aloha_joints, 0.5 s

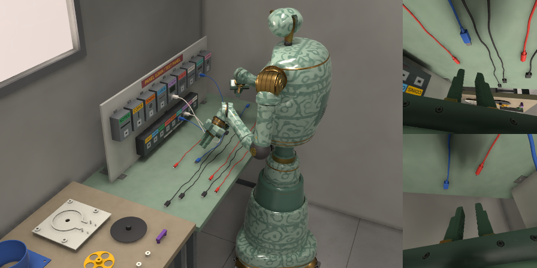R joints 7 17 -19 121 33 -144 128, 392 -327 154, 30 -58 -76, 88 48 -1, 21. L joints -1 11 -30 121 16 -134 125, 354 244 112, 37 52 -77, -82 57 -1, 21. Torso joints 422. Base. Camera -440 1943 1290, 37 -78 -51, -90 -43 0
[-0.016, 0.194, -0.522, 2.120, 0.277, -2.334, 2.178, 0.19, 0.126, 0.305, -0.332, 2.115, 0.579, -2.517, 2.231, 0.19, 0.422, 0.000, 0.000, 0.000]

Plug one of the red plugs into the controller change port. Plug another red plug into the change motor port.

[0.151, 0.120, -0.290, 1.813, 0.282, -2.323, 2.297, 0.19, 0.243, 0.228, -0.320, 1.749, 0.462, -2.413, 2.424, 0.19, 0.422, 0.000, 0.000, 0.000]
